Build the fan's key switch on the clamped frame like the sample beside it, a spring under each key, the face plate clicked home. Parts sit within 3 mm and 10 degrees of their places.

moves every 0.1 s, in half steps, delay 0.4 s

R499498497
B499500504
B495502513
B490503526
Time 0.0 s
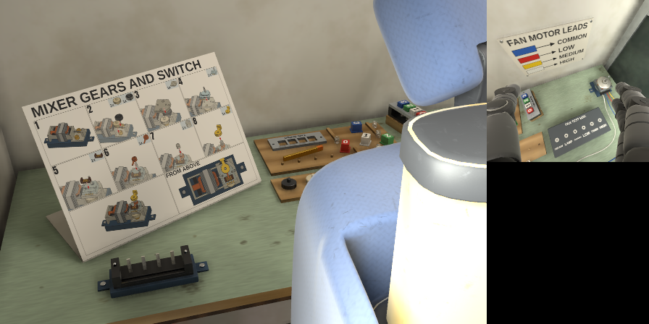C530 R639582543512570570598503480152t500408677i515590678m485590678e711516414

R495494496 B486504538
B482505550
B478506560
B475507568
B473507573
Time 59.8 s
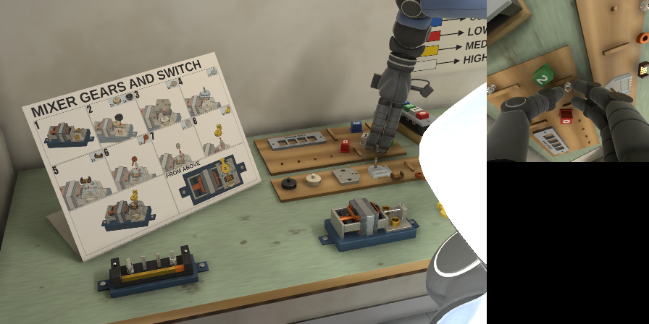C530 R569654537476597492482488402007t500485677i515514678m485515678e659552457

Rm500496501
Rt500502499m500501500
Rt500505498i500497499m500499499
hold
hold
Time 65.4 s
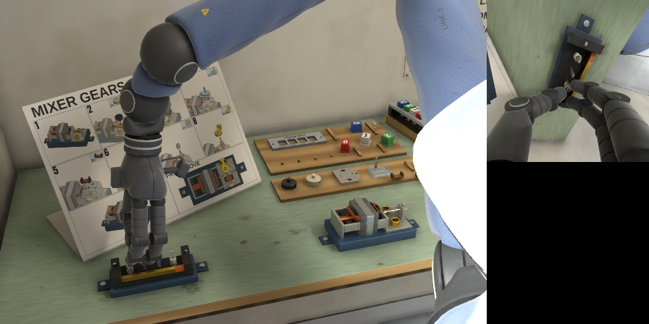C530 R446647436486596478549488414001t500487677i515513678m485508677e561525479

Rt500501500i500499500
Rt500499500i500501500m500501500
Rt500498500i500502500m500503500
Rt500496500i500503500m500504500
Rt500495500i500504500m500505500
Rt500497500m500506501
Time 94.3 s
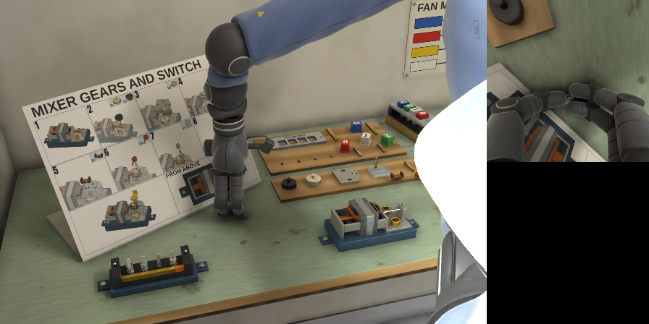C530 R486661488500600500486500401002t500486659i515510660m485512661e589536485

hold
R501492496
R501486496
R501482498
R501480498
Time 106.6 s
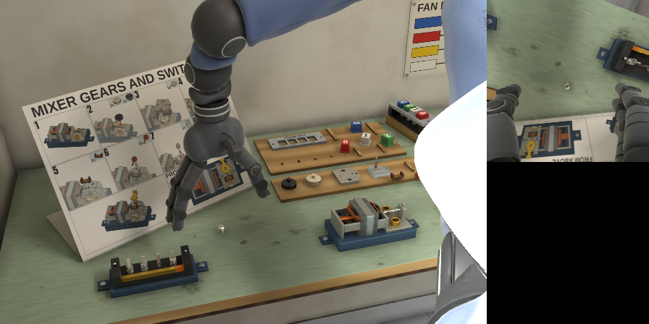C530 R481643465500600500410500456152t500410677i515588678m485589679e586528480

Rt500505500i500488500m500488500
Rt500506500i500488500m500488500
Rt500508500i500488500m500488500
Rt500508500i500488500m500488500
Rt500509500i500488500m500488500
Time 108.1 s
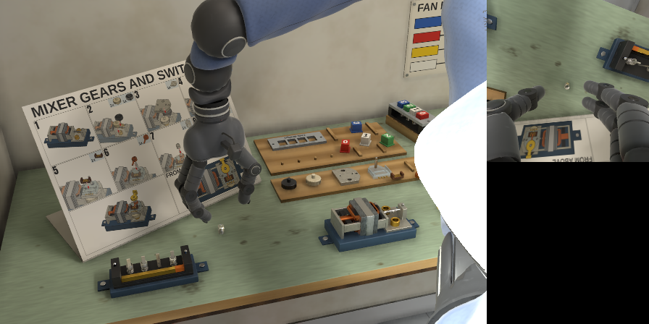C530 R481643465500600500410500456060t500452677i515534678m485534678e586528480

Rt500512500
Rt500507498i500493498m500492498
Rt500503500i500499500m500499500
Rt500506498i500496498m500495498
Rt500515494i500490496m500490496
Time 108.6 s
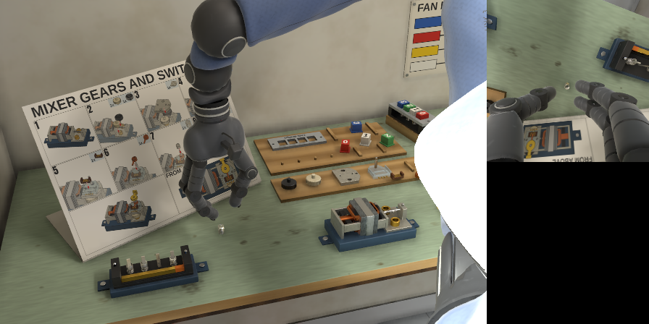C530 R481643465500600500410500456028t500471677i515521678m485521678e586528480

Rt500501501i500503501m500502501
R501498498
Rm500508503
R501500498i500503501
hold
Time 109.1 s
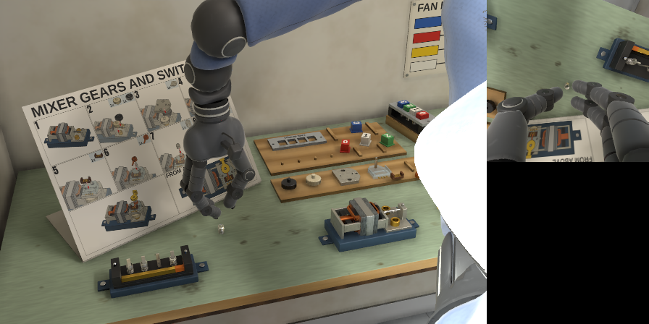C530 R481643465500600500410500456008t500483674i515514676m485514676e586528480

R501500496t500499500
R501500496
R501500498
R501500498
R501500498
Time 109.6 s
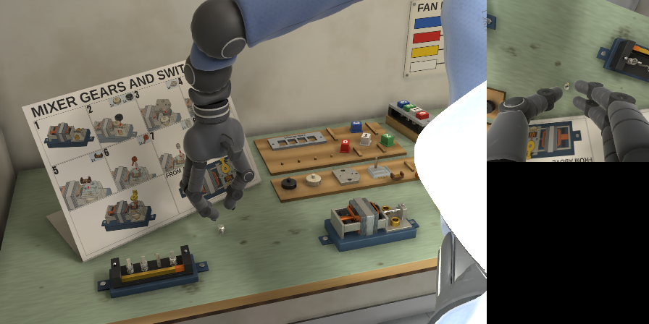C530 R480644465500600500410500456017t500480677i515519678m485519678e586528480

R503500499
R503502499
hold
R501500498
R501500498
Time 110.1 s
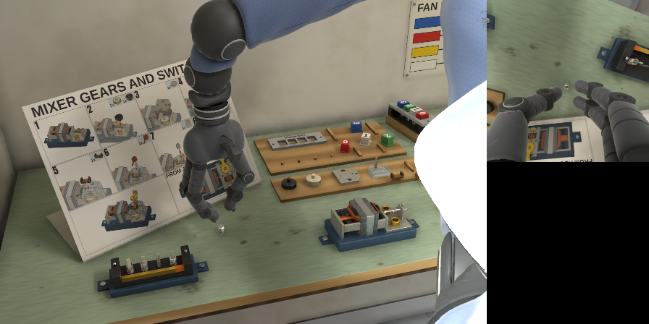C530 R480645465500600500410500456018t500479677i515519678m485519678e585529481

R501502498
R501502498
R501502498
R501502498
hold
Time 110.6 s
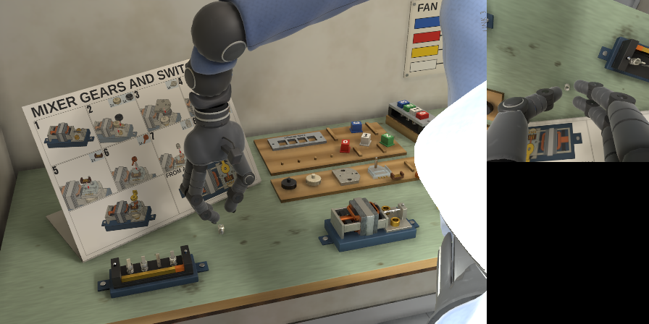C530 R481646465500600500410500456018t500479677i515519678m485519678e585529481

R501500498
R501502496
R501502496
R501502498
R503502499
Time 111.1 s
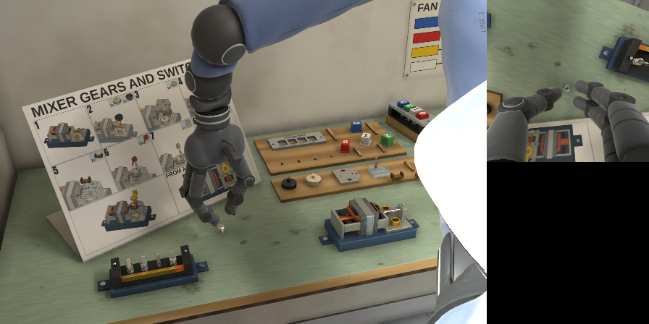C530 R480647466500600500410500456018t500479677i515519678m485519678e585530482

R503502499
R501500498
R501500498
R501500498
R501502498
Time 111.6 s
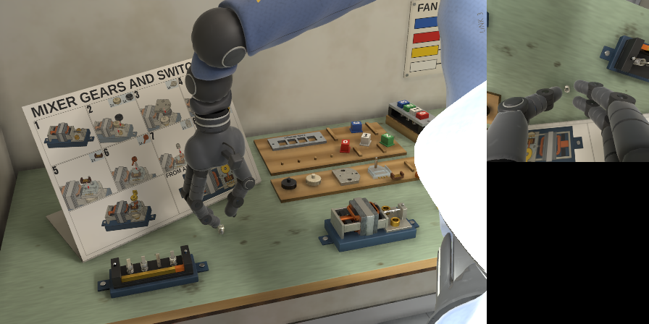C530 R481648466500600500410500456018t500479677i515519678m485519678e585530482

R501502498
hold
R501500498
R501500498
R501502498
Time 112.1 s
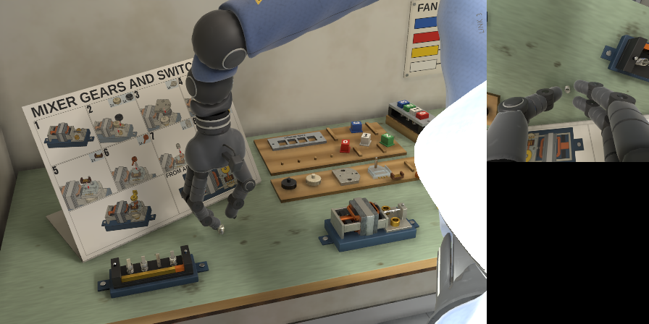C530 R481649466500600500410500456018t500479677i515519678m485519678e584531483

hold
R501500498
hold
R501500496
hold
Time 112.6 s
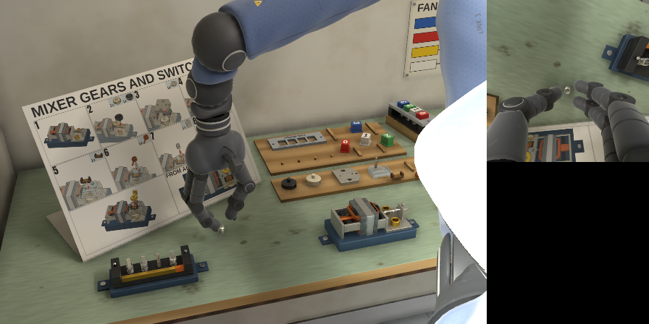C530 R481650466500600500410500456018t500479677i515519678m485519678e584531483

hold
R503498499
hold
R501498498
hold
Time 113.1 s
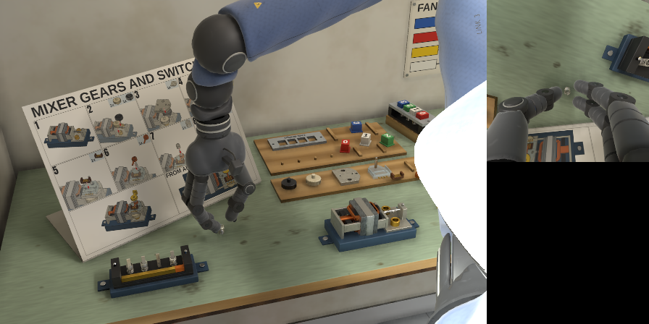C530 R481651466500600500410500456018t500479677i515519678m485519678e584532483

hold
hold
R503506499
R503516499
R501520498
R501516496
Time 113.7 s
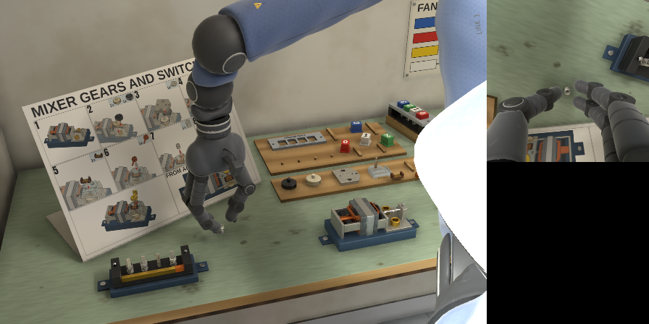C530 R481651466500600500410500456018t500479677i515519678m485519678e584532483

R501512496
R503508499
R503506499
R501504498
hold
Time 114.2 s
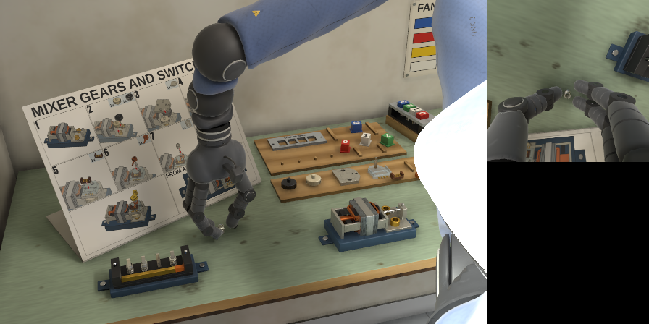C530 R481656466500600500410500456018t500479677i515519678m485519678e582534485

hold
R501498496
R501496496
hold
hold
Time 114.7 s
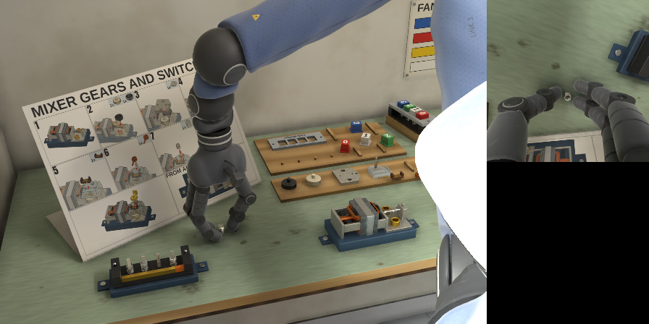C530 R481657466500600500410500456018t500479677i515519678m485519678e582534485

hold
Rt500504500i500496500m500495500
Rt500505500i500495500
Rt500505500i500495500m500494500
Rt500505500i500495500m500494500
Rt500505500i500495500m500494500
Rt500502500i500495500m500497500
Rt500499500i500494500m500499499
Rt500503498i500499499m500496498
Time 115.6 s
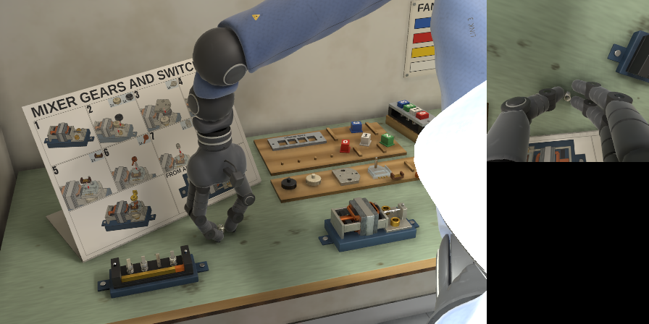C530 R481657466500600500410500456009t500483677i515515678m485515678e582534485

Rt500506498i500499499m500495498
hold
Rt500504499
hold
hold
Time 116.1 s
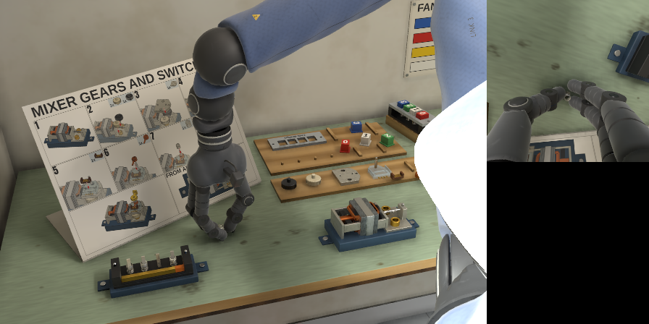C530 R481657466500600500410500456003t500485677i515508678m485513679e582534485

R501478498
R499456496502498501500
R492442487502486501500
R481442475502474501500
R468450463502462501500
R460456454503452503500
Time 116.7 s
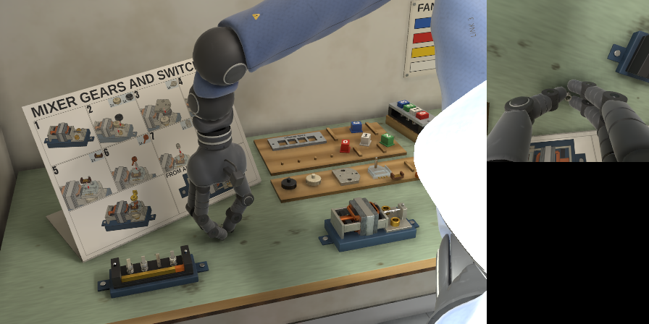C530 R481654466500600500410500456002t500487677i515509677m485513679e583532484

R455464448501448503500
R454468446500446500500
R452474445500446500500e450478484
R452480445500448500500e452502506
R457488451498454499500e448516517
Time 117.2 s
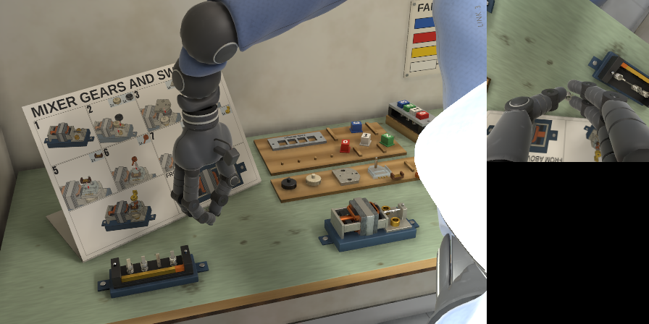C530 R474642459499600502425500433002t500487677i515509677m485513679e579523477

R460496454496458499500e447524521
R466506460497464497500e449520515
R475518467499472497500
R484524478498482499500
R495526490
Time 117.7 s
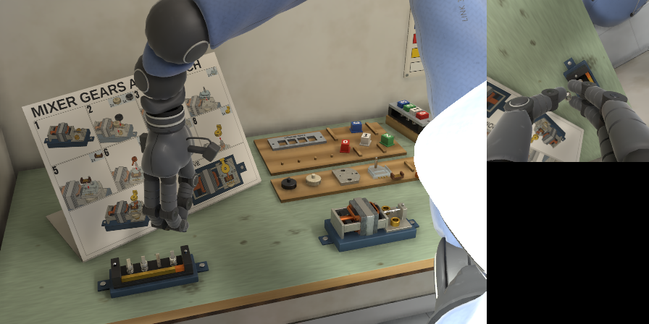C530 R462637445498600502465501406002t500487677i515509677m485513679e565519473

R501518496499498502500
R501504498
hold
R501496498500500500500
hold
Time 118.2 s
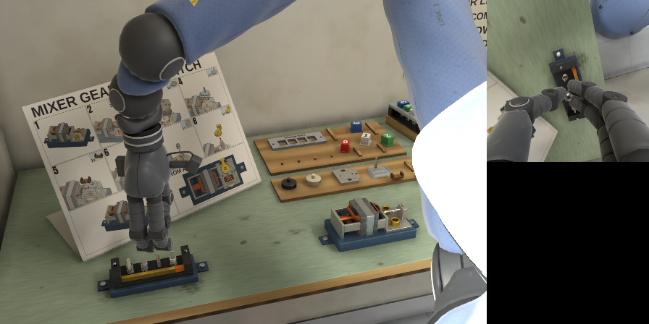C530 R456642438500600500486500401002t500487677i515509677m485513679e554521474

R501500496
R499502496500498500500
R499504496
R501506498
R501506498
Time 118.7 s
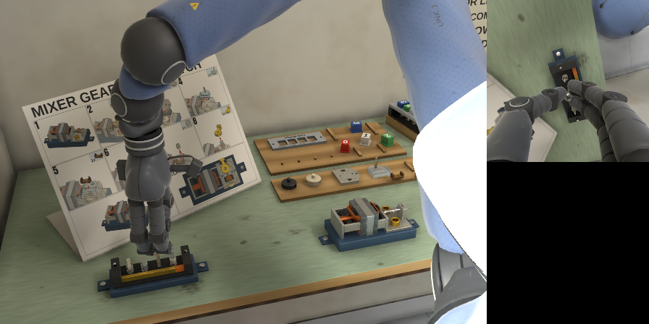C530 R456643438500600500487500401002t500487677i515509677m485513679e554521475

R501506498
hold
hold
hold
R501502498
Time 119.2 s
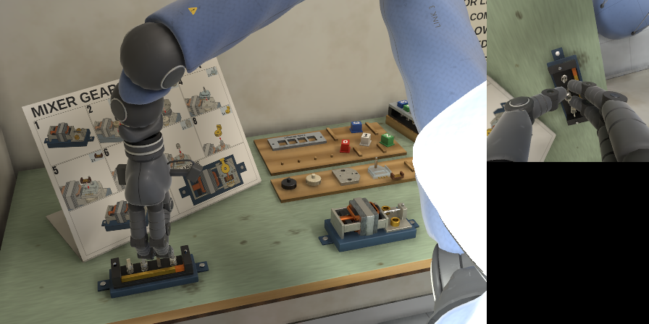C530 R456645438500600500488500401002t500487677i515509677m485513679e553522475

R501506498
R501508498
R501508496
R501508496
R501506496
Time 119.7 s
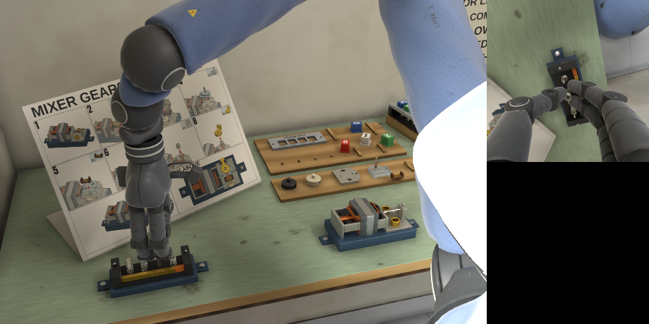C530 R456646438500600500488500401002t500487677i515509677m485513679e553522475

Rt500503499
R501500498
R501498498
hold
Rt500502499m500496499
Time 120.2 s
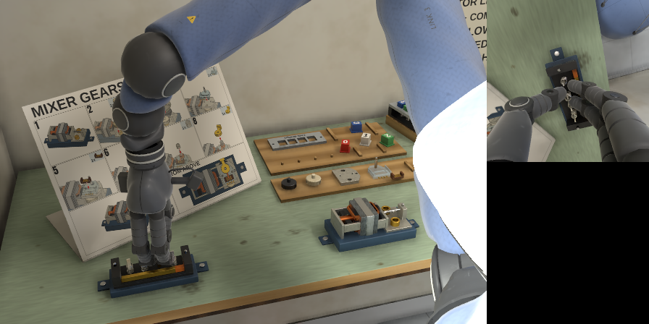C530 R456649438500600500487500401002t500486677i515509677m485512679e551523476

Rt500501500m500499500
Rt500499500i500501500m500501500
Rt500498500i500503500m500502500
Rt500497500i500504500m500503500
Rt500496500i500505500m500504500
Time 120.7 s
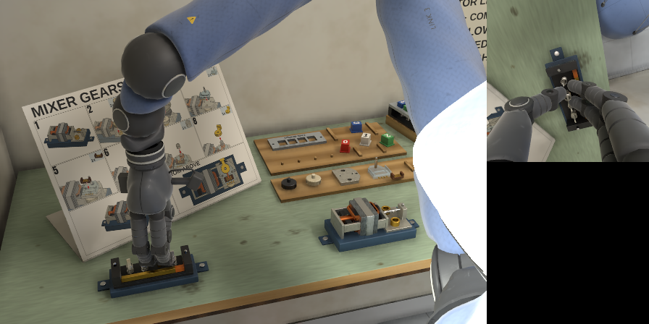C530 R456649438500600500488500401002t500486677i515509677m485513679e552523476

Rt500495499i500508500m500506499
Rm500504499
Rt500498500i500505501
hold
hold
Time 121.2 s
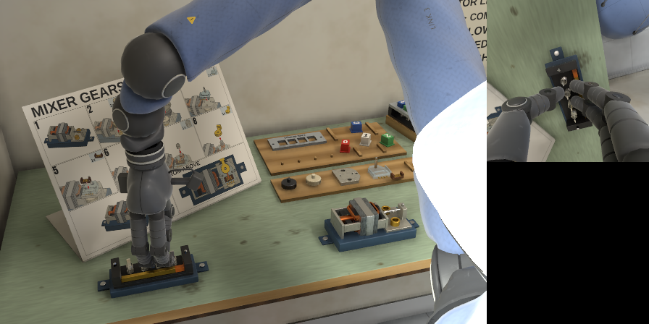C530 R455649438500600500488500401010t500482677i515513677m485517679e551523476

hold
R501476498t500496500i500504500m500504500
R506454502t500494500i500506500m500506500
R522444515501504503500i500506500
R541448536503508505500
R562460557508510509500
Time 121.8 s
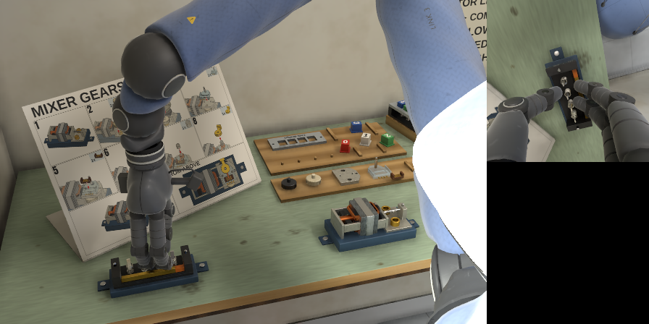C530 R455647438500600500488500401019t500478677i515520678m485520678e552523476

R576476572512510514500e621544536
R582488574516512516500e623560541
R578496571520512517500
R574498565521512513500
R572496565520512510500
